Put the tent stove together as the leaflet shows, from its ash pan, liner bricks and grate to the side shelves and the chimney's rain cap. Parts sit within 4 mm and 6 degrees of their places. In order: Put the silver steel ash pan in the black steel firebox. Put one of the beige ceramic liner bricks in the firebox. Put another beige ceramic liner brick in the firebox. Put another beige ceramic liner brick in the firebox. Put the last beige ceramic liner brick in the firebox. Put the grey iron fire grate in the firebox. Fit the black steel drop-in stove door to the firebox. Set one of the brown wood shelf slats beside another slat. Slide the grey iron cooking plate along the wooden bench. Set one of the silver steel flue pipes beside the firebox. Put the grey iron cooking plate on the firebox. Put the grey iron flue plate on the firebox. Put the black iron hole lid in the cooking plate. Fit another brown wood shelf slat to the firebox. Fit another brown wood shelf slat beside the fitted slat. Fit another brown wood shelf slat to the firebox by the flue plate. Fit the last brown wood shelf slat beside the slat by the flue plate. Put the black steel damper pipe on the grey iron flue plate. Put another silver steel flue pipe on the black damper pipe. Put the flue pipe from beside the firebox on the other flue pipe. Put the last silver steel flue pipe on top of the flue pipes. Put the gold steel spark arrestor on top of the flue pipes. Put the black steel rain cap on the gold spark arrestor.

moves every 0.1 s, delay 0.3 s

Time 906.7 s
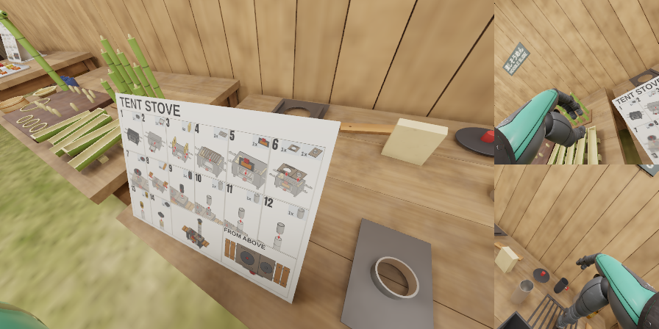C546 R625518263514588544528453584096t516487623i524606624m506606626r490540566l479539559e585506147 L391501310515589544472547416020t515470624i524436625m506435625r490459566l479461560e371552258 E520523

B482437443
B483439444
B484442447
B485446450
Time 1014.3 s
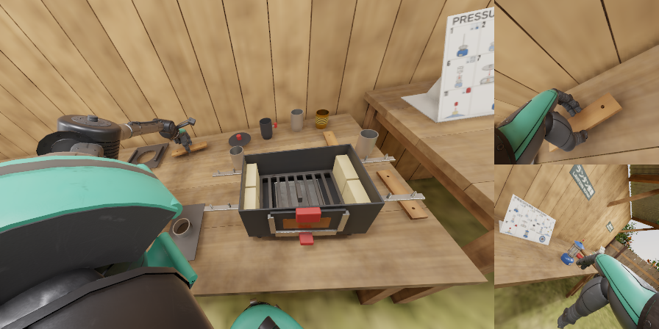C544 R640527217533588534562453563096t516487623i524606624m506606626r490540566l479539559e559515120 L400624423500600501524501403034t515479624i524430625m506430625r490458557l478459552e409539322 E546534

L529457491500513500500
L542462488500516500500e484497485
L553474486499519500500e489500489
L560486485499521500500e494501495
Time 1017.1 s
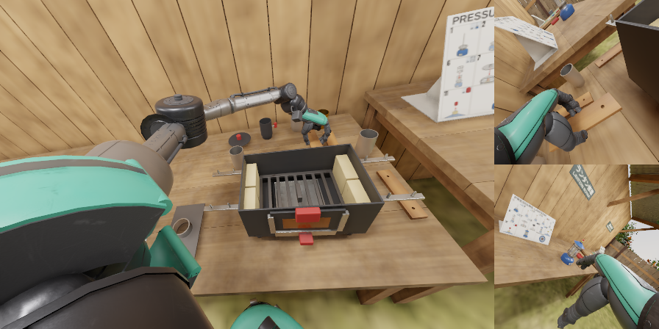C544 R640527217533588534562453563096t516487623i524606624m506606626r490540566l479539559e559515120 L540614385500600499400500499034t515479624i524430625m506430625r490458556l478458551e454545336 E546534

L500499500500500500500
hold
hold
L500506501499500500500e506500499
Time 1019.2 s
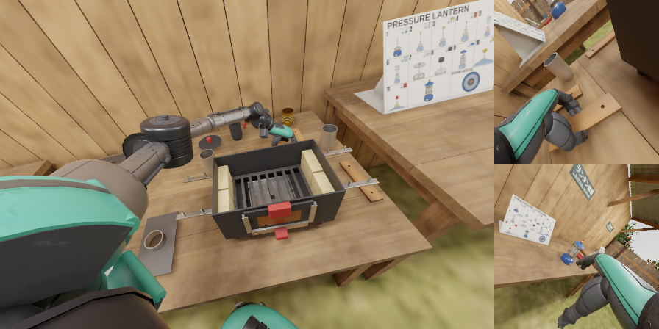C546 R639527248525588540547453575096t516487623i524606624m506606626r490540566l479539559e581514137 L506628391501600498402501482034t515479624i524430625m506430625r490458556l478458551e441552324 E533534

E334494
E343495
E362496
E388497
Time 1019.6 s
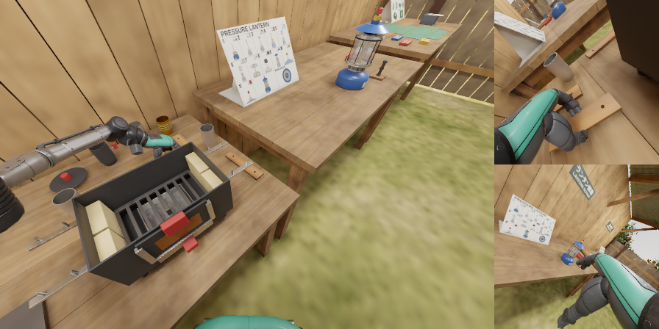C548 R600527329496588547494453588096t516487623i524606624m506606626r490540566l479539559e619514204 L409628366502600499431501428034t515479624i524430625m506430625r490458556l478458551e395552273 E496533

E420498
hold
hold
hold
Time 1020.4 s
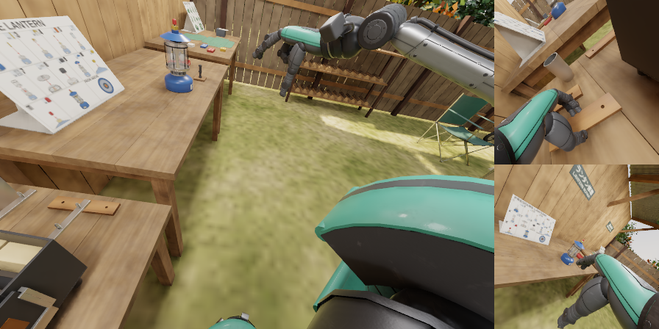C542 R516529372468588535441453565096t516487623i524606624m506606626r490540566l479539559e608517285 L343631282502600501490501400034t515479624i524430625m506430625r490458556l478458551e390555201 E457532

Lt502474493i499513497m499513496
Lt500494499i500503499m500503499
Lt500501500i500499500m500499500
Lt500501500i500499500m500499500
Lt500501500i500498500m500498500
L500499500t500501500i500498500m500498500
L500495500t500505500i500494500m500494500r500501502l500501501
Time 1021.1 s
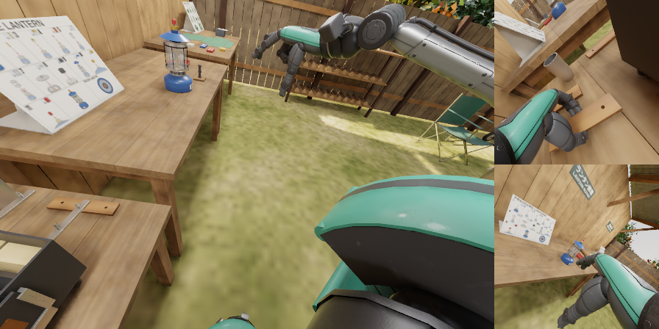C542 R516529372468588535441453565096t516487623i524606624m506606626r490540566l479539559e608517285 L343631282502600501490501400038t515481624i524429625m506429625r490458556l478458551e390555201 E457532

L500490500t500504500r500503503l500500503
L500483499t500502500i500497500m500497500r500501506l500501503
L501477500t500499500r500501504l501502506
L500470500r500500503
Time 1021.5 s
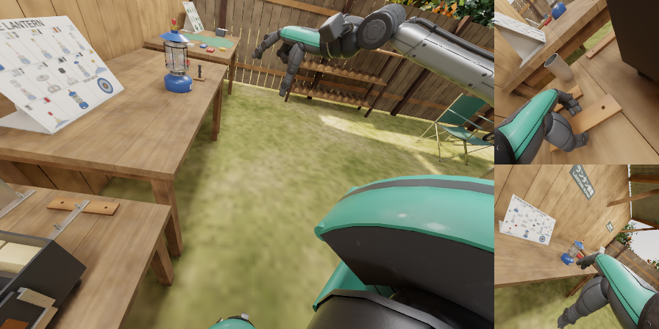C542 R516529372468588535441453565096t516487623i524606624m506606626r490540566l479539559e608517285 L343630282502600501490501400045t515484624i524424625m506424626r490458557l478459552e390555201 E457532

L500465499r500500502l500500503
L501461494501497499500r500500502l500500502e495479479
L503457488503493499500r500500502e495477466
L503452478506490500500r500500502e497477451
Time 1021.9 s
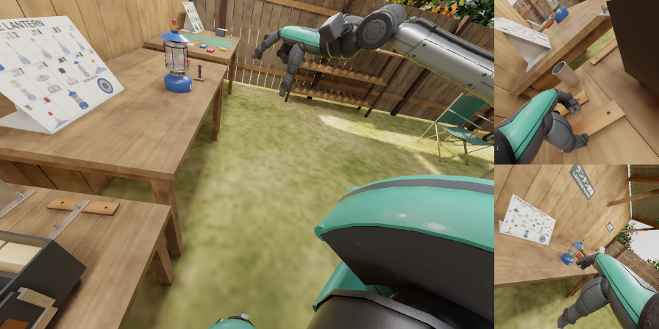C542 R516529372468588535441453565096t516487623i524606624m506606626r490540566l479539559e608517285 L343620282502600501490501400047t515484624i524423625m506423626r490460562l479461558e388550197 E457532

L505448470507488500500r500500502e502479443
L506446465508486500500e509481438
L507445463509486500500e514484440
L507447461509485501500
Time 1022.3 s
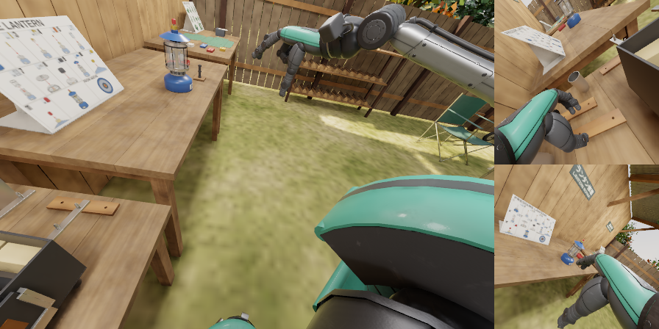C542 R516529372468588535441453565096t516487623i524606624m506606626r490540566l479539559e608517285 L344601276501600506501506400047t515484624i524423625m506423626r490460565l478461559e386541184 E457532

L507447461508485501500
L507447461508485502500
L507447460508485502500
L507447460508485503500
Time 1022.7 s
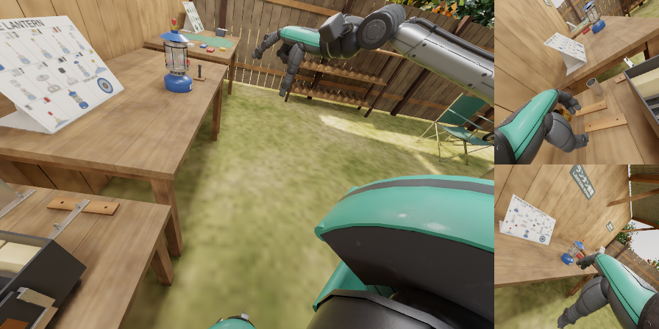C542 R516529372468588535441453565096t516487623i524606624m506606626r490540566l479539559e608517285 L347579262497598519522519404047t515484624i524423625m506423626r490460566l478461559e392535159 E457532

L507447461507485504500
L507448462507486504500
L507449463507486504500
L506453465506487504500e520507482
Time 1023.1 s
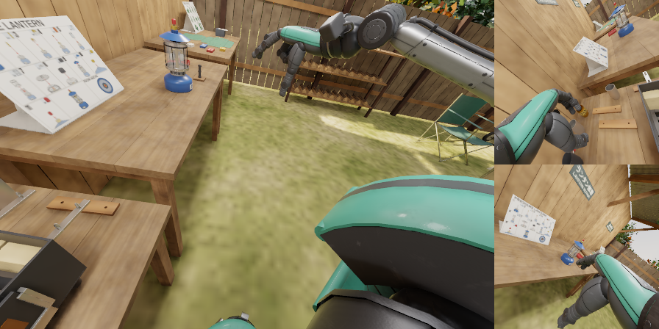C542 R516529372468588535441453565096t516487623i524606624m506606626r490540566l479539559e608517285 L349558246487595529540531414047t515484624i524423625m506423626r490460566l478461559e403535140 E457532

L505458469505488504500e515508488
L504465475504490503500
L503473480503492502500
L502484488501495501500
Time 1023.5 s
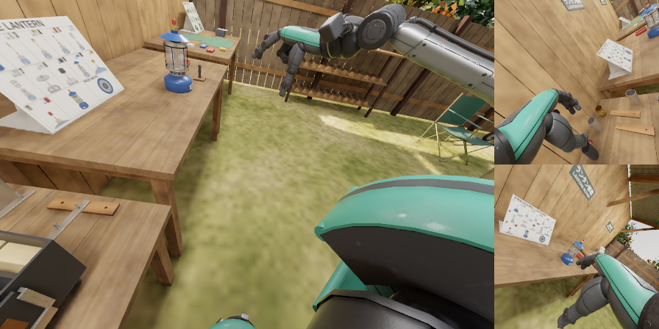C542 R516529372468588535441453565096t516487623i524606624m506606626r490540566l479539559e608517285 L351538232475591534554542427047t515484624i524423625m506423626r490460566l478461559e413537130 E457532

hold
L500499500500500500500
hold
hold
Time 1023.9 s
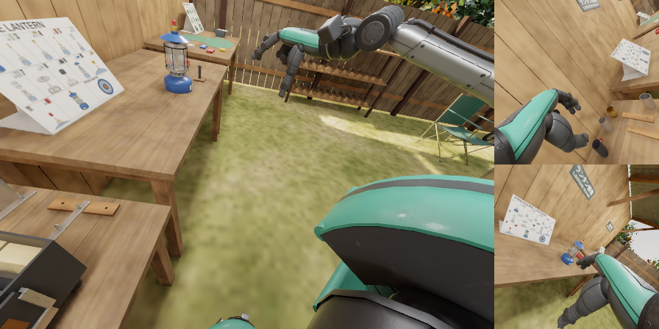C542 R516530372468588535441453565096t516487623i524606624m506606626r490540566l479539559e608517285 L352529225469589535559546434047t515484624i524423625m506423626r490460566l478461559e417539127 E457532

hold
B499502506
B497507516
B495512528
B492517540
B490521551
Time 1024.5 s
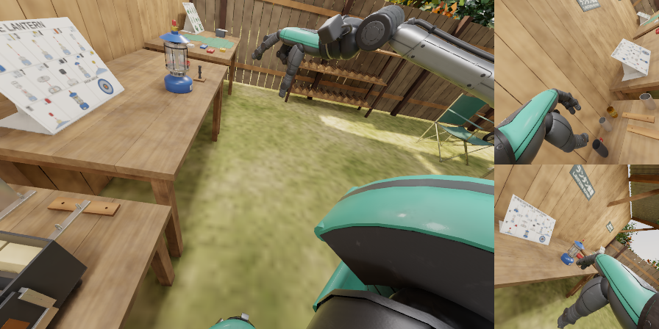C542 R516530372468588535441453565096t516487623i524606624m506606626r490540566l479539559e608517285 L352528225469589535559546434047t515484624i524423625m506423626r490460566l478461559e417539127 E457532

B488525560
B486528568
B484531575
B483533580
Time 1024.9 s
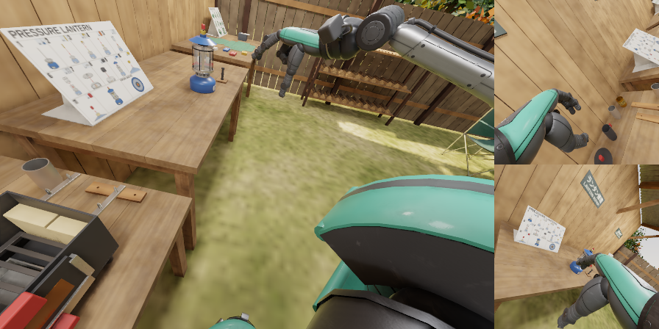C542 R516530372468588534441453565096t516487623i524606624m506606626r490540566l479539559e608517285 L352529225469589535559546434047t515484624i524423625m506423626r490460566l478461559e417539127 E457532

B483534582
B483534583
B483534582
B483533580
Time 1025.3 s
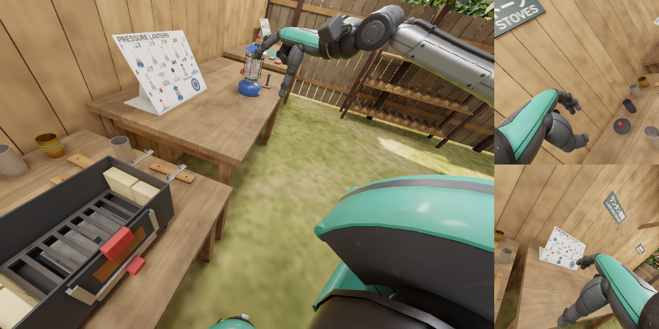C542 R516530372468588535441453565096t516487623i524606624m506606626r490540566l479539559e608517285 L352529225469589535559546434047t515484624i524423625m506423626r490460566l478461559e417539127 E457532

B484531575
B486527568
B488524559
B490521550
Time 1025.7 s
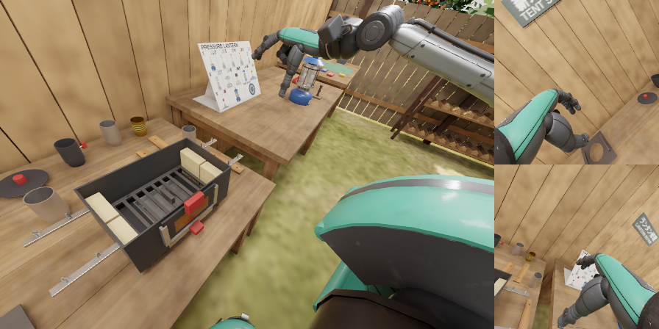C542 R516530372468588535441453565096t516487623i524606624m506606626r490540566l479539559e608517285 L352529225469589535559546434047t515484624i524423625m506423626r490460566l478461559e417539127 E457532

B493517540
B495511528
B497506515
B499503508
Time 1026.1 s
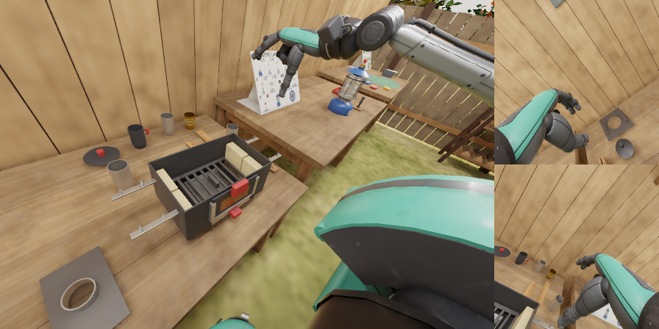C542 R516529372468588535441453565096t516487623i524606624m506606626r490540566l479539559e608517286 L352529225469588535559547434047t515484624i524423625m506423626r490460566l478461559e417539127 E457532

B502505511
B504509521
B506515533
B508520545
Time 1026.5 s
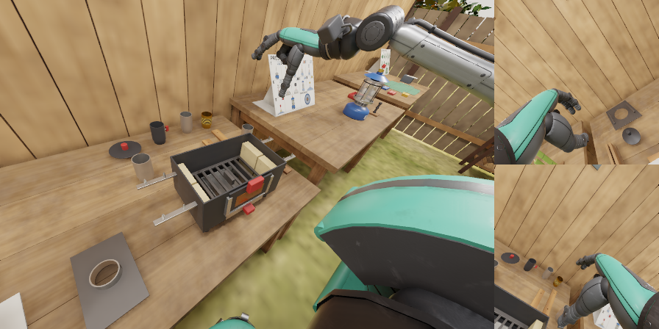C542 R516529372468588535441453565096t516487623i524606624m506606626r490540566l479539559e608517286 L352529225469588535559547434047t515484624i524423625m506423626r490460566l478461559e417539127 E457532

B509524555
B510527564
B510531571
B511534577
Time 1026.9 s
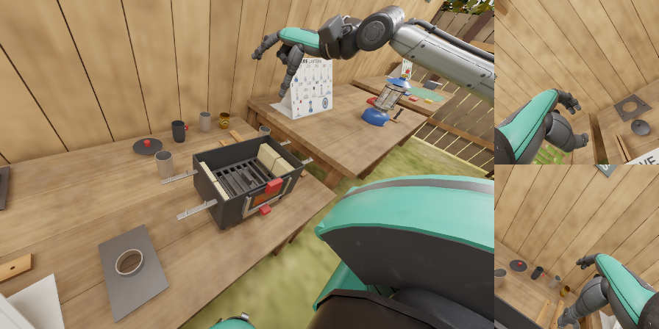C542 R516530372468588535441453565096t516487623i524606624m506606626r490540566l479539559e608517285 L352528225469589535559546434047t515484624i524423625m506423626r490460566l478461559e416539127 E457532

B512536581
B512536583
B512536583
B512535581
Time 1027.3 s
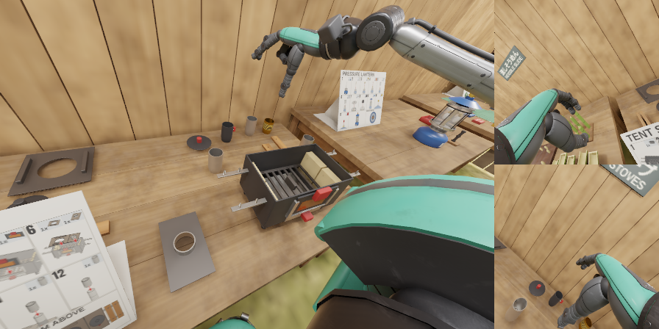C542 R516530372468588534441453565096t516487623i524606624m506606626r490540566l479539559e608517285 L352528225469589535559546434047t515484624i524423625m506423626r490460566l478461559e416539127 E457532

B512534578
B510531572
B509528565
B509524555
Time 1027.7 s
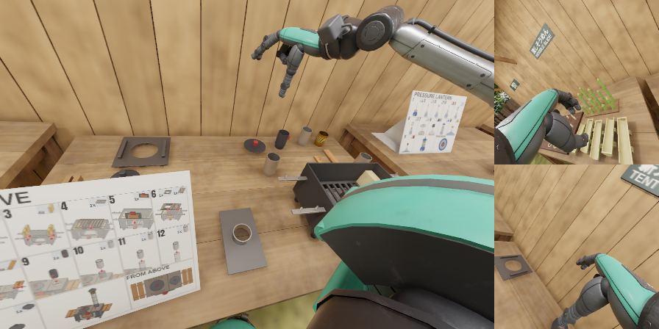C542 R516530372468588535441453565096t516487623i524606624m506606626r490540566l479539559e608517285 L352529225469589535559546434047t515484624i524423625m506423626r490460566l478461559e417539127 E457532

B508520545
B506515535
B504510523
B502504511
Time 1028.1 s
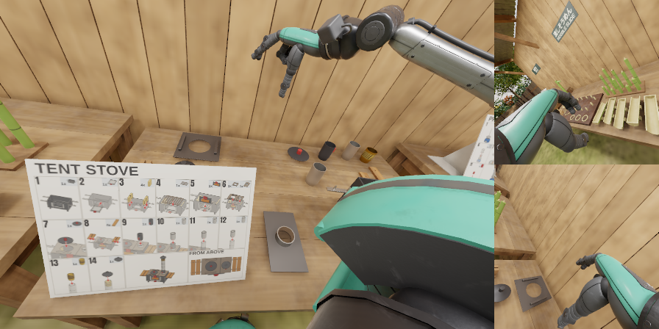C542 R516529372468588535441453565096t516487623i524606624m506606626r490540566l479539559e608517286 L352529225469589535559547434047t515484624i524423625m506423626r490460566l478461559e417539128 E457532

hold
hold
hold
hold
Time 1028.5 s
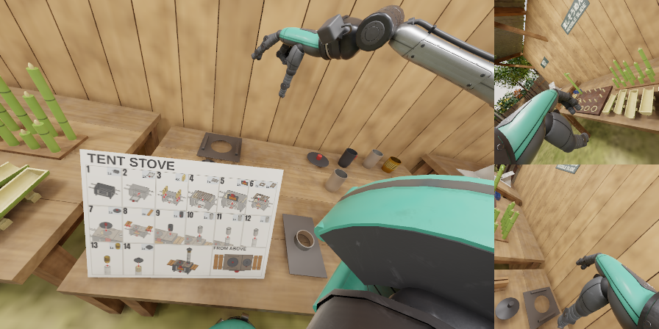C542 R516529372469588535441453565096t516487623i524606624m506606626r490540566l479539559e609517286 L352529225470589535559546434047t515484624i524423625m506423626r490460566l478461559e417539128 E457532

hold
hold
hold
R497511507499502499500t499505501i500491501m500495499
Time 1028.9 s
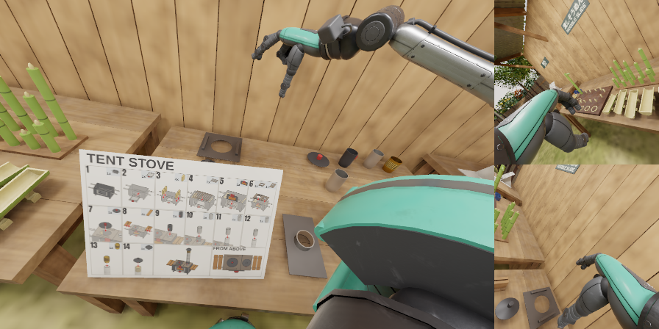C542 R516530372468588535441453565096t516487623i524606624m506606626r490540566l479539559e608517285 L352529225469589535559546434047t515484624i524423625m506423626r490460566l478461559e417539127 E457532

R492523515499504499500t499511501i500485501m500490499
R488534523498505498500t500512502i500485501m500489500
R487540527497506498500t500512500i500488500m500488500
R485547531497507497500t500509500i500487500m500488500
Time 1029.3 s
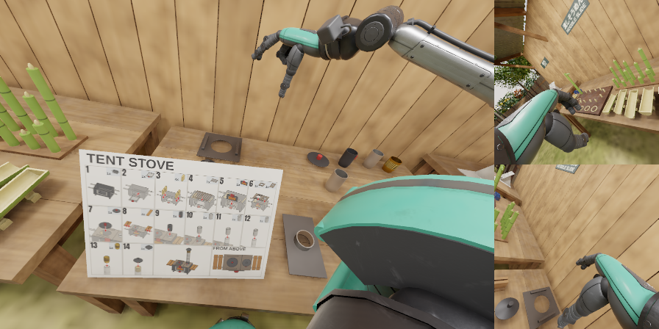C542 R516531373469589535441453566096t515488623i524604625m506605626r490540566l479539559e608517286 L352529225469589535559547434047t515484624i524423625m506423626r490460566l478461559e417539127 E457532

R484551533497508497500t500507500i500488500m500488500
R483552535497509497500t500509500i500488500m500488500
R483552536497509497500t500511500i500488500m500488500
R482553536497509498500t500510500i500488500m500488500
